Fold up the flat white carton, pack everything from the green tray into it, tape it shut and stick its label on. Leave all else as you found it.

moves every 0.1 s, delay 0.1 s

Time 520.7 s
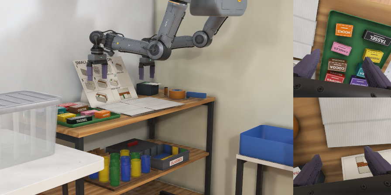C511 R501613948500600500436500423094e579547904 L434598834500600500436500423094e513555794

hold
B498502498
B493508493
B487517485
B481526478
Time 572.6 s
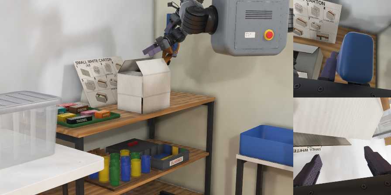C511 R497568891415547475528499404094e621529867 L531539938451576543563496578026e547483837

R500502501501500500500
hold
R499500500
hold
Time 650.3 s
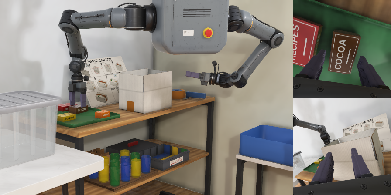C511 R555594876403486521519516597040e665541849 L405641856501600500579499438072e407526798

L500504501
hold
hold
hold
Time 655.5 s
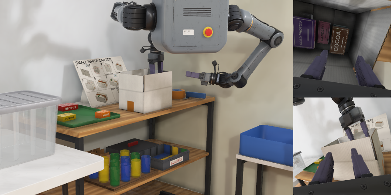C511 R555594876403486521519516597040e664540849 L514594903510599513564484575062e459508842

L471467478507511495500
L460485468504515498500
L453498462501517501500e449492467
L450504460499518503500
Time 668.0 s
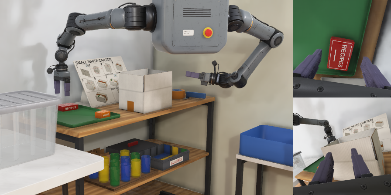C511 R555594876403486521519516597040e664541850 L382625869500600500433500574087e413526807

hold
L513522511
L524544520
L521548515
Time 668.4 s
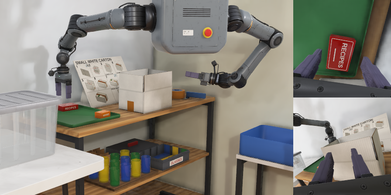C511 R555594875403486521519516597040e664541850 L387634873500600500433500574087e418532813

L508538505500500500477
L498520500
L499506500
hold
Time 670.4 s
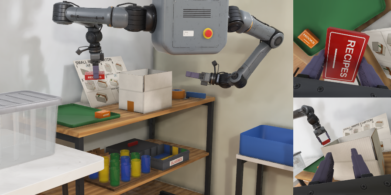C511 R555594875403486521519516597040e665541849 L437593856505599515501485599070e401511782

L557480510504522500500e510477526
L558489520503520500500
L558494525503519500500
L558496528504519499500
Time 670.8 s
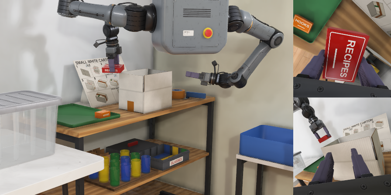C511 R555594876403486521519516597040e665541849 L462587863509598518532480593070e407505798

L558496528504518499500e529493545
L558496528504518500500
L557496528504518500500
L549498523503515500500
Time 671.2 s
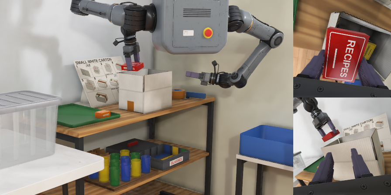C511 R555594876403486521519516597040e664541850 L488586875515597519556475579070e421503817

L528498513502508500500
hold
hold
hold
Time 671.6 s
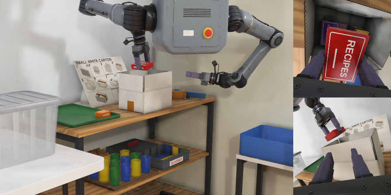C511 R555594875403486521519516597040e664541850 L495586879516597520562474574070e426503822

hold
L499526499494500505500
L497552497488500510500e531517528
L498561497487501511500e535522529
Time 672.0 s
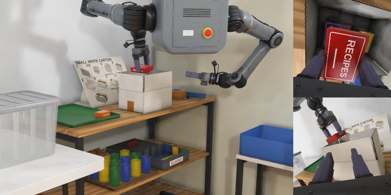C511 R555594875403486521519516597040e664541850 L494597878509599511563486576070e432507828

L498559497489500510500e534525525
L498559498494500506500e525530517
L499556499
L499546499
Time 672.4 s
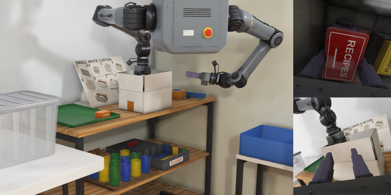C511 R555594876403486521519516597040e664540850 L494623877500600500564500577070e444520836

L499532500500500500510
L500516501500500500508
hold
hold
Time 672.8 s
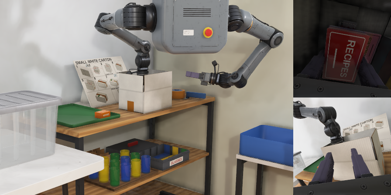C511 R555594876403486521519516597040e664540850 L494632877500600500564500577073e445525836

hold
hold
L500496500
L500478500
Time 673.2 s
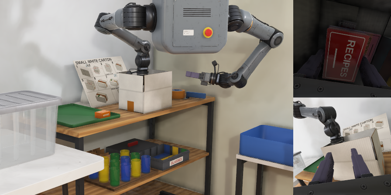C511 R555594875403486521519516597040e664540850 L494631877500600500564500577078e445525836

L500458500
L500445501502500499500
L501438501504500497500e482462489
L501435502508500493500
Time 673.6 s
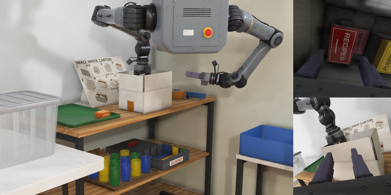C511 R555594876403486521519516597040e664541850 L494609878502600504564496577078e439511833

L500437500512502489487
L487451487510510491500
L472469472506519496500
L461487461502526501500
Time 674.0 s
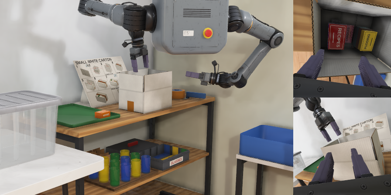C511 R555594876403486521519516597040e665541849 L488587872516597516573477564066e421502817

L455500455500529505500e467493455
L453508453499531506500
L453513455499532506500
L457526460498534507500
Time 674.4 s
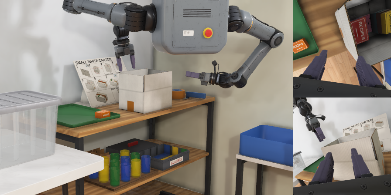C511 R555594876403486521519516597040e665541849 L467589852514599509596484524065e407502796

L462538466498536508500
L467549473499535507500e493516487
L471555478499534507500
L473558481499534507500
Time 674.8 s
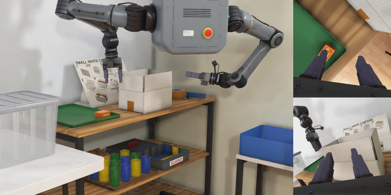C511 R555594875403486521519516597040e665541849 L452610839506600502596495471065e403509789

L476554484500532507500e497529498
L485533489500520504500e498520495
Le499507497
hold
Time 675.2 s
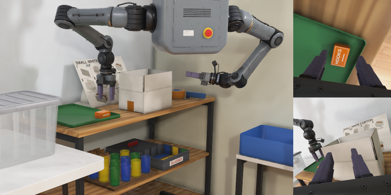C511 R555594875403486521519516597040e665541850 L446624834500600500583500444065e402517788

hold
L500500500
hold
L496508495500501500500
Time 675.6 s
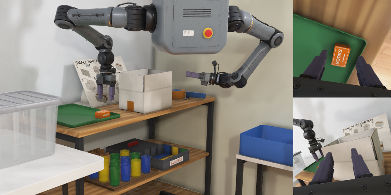C511 R555594875403486521519516597040e665541849 L446624834500600500583500444065e402517788

L490523484500502500500
L487532479500502500500
L490532484500502500500e498519488
L494529491e500520493
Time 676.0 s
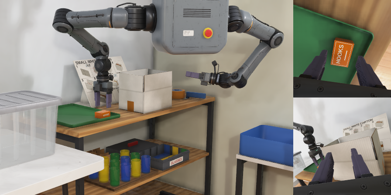C511 R555594875403486521519516597040e665541849 L441636827500600500581500441065e401524783

L498526497
L499518500501500500478
L500508500
hold
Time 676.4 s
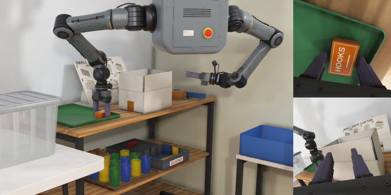C511 R555594876403486521519516597040e665541850 L441644826501600501581500441065e402528783

hold
hold
hold
hold
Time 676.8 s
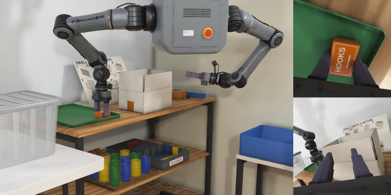C511 R555594876403486521519516597040e665541850 L441644826501600501581500441047e402528783

hold
L501486500
L502461500500499500500
L506444505500494499500
L514443511499485497500
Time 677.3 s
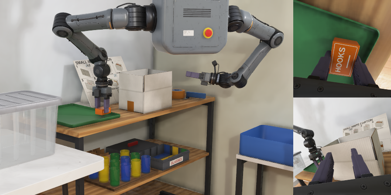C511 R555594875403486521519516597040e665541850 L442633827501600501582500442047e400522779

L522446518499477495500e500478508
L527449523500471494500
L528450525501468494500
L529451525500468494500
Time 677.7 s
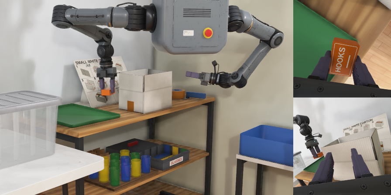C511 R555594876403486521519516597040e665541850 L451609835507600503597493476047e401514783

L531454527500468493500
L533458531501468493500e511481524
L536468535501469494500
L540481541500472495500
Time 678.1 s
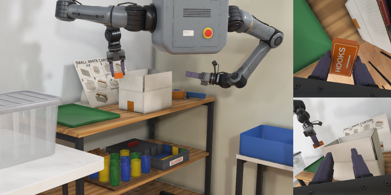C511 R555594875403486521519516597040e665541849 L465590848514599509596484524047e405506794

L543491544500474494500
L543495545501475495500
L542497544501476495500
L543496545501476495500e535499541
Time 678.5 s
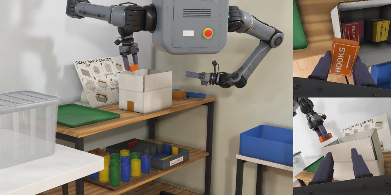C511 R555594875403486521519516597040e665541849 L484586867516597515577478559047e418507814

L533497534501481496500
L515498516
hold
hold
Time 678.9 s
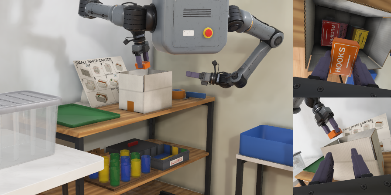C511 R555594876403486521519516597040e664541850 L495585879517597520562474574047e425506822

hold
hold
hold
hold
L499500500
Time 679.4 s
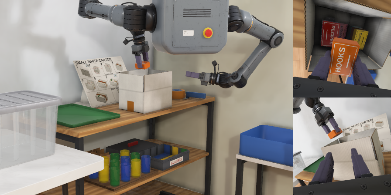C511 R555594876403486521519516597040e665541850 L495585879517597520562474574047e425506822

hold
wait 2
L499522498495499505500
L498545497490500509500e528507524
L499553497488500510500e534508527
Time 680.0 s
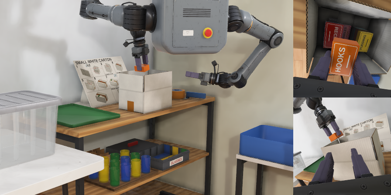C511 R555594875403486521519516597040e664541850 L494595878510599512563484576047e431508827

L497551498489500510500e535513525
L498550498493500507500e525521518
Re502500498 L499547499497500503500e515526509
L499538499e507523504
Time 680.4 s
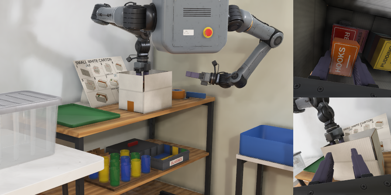C511 R555594876403486521519516597040e664541849 L493617877500600500564500577047e442517835

L500527499500500500510e505516503
L500512500500500500508
L500503501
hold
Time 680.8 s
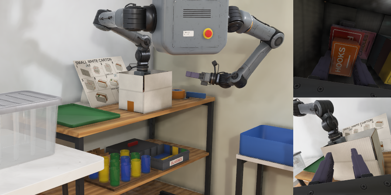C511 R555594876403486521519516597040e665541849 L493624877500600500564500577057e443521836

L500496500
L500479500
L500459500501500499500
L500446501505500496500
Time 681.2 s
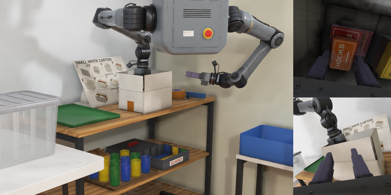C511 R555594876403486521519516597040e665541849 L493615877501600501564499577055e441516834

L502439502509500493500
L502436503512500490500e466471473
L503440503513500488500e467475470
L502464502508500492500e479487480
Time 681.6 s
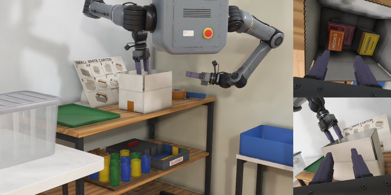C511 R555594876403486521519516597040e665541849 L494588879514597518562477575055e427503823

L501489500
hold
hold
hold
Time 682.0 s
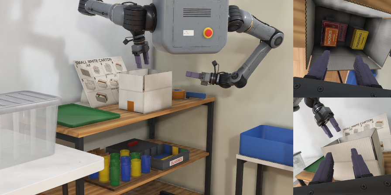C511 R555594876403486521519516597040e665541849 L495585879517597520562474574055e425503822

L500500500
B496500503
B484502511
B469503521
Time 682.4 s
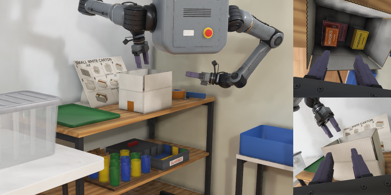C511 R554594874403486519517516597040e664541848 L494584876517596520561474575055e425503817

B456504528
B451505531
B454505530
B464504524
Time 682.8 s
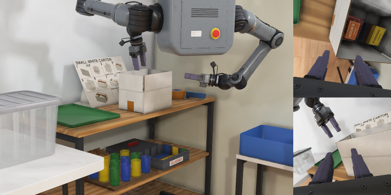C511 R550594853402486511508517598040e662541839 L490585850515597521554474580055e427503787

B479503514
hold
hold
hold
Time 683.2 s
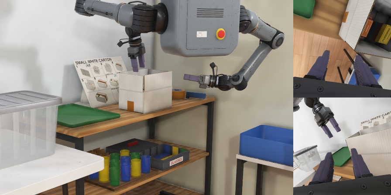C511 R549594849401486508506516598040e661541837 L489585844514596522552474581055e427503778

hold
hold
hold
R501494526496504485492 L495499496500489484477
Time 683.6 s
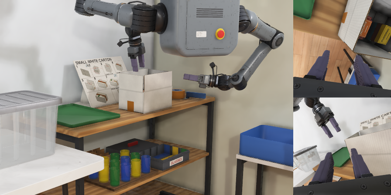C511 R549594849401486508506516598040e661541837 L489585844514597522552474581055e427503779

R503488550491509470500 L490498492500479469500
R506485556490510466500 L487498492500476465500
R508486552490510467500 L487497492500477465500
R506487551491510467500 L488498494500477465500
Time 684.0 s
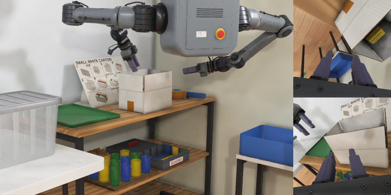C511 R551588872408534521529522593032e672523829 L484584841550580533505460591032e412518754

R502489553491509467500 L489501495500476465500e486529442
R495491554491509468500 L495510498500475464500
R483494553491509470500e443482559 L504525503500475463500
R470498549492508474500e426478561 L512539507501474461500
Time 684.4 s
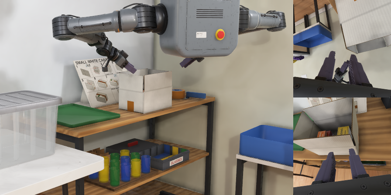C511 R548584895437574525551515585032e657518845 L483589840569547555452472583032e409533734

R459503543494506479500e418480552 L516547510501473461500
R453509537495505483500 L514542506500478469500
R451510535496504485500 L507522502500489484500
R451510533496503487500 L501505501
